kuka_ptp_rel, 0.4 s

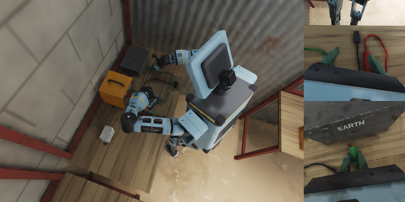R joints 92 16 -98 69 -117 45 -144, 645 -33 46, 50 28 -82, 49 -87 0, 22. L joints 104 51 -111 116 -66 79 73, 290 208 82, -53 -14 -84, -26 97 0, 88. Torso joints 490. Base. Camera -21 640 1302, 29 -33 -90, -65 -76 7

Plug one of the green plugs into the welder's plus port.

R: PTP_REL {A1 -0.02, A2 -0.03, A3 0.01, A4 -0.10, A5 0.07, A6 -0.03, A7 -0.09}
R: GRIP(0.0)
L: PTP_REL {A1 -2.28, A2 5.60, A3 -1.12, A4 6.63, A5 -3.45, A6 -8.97, A7 12.08}
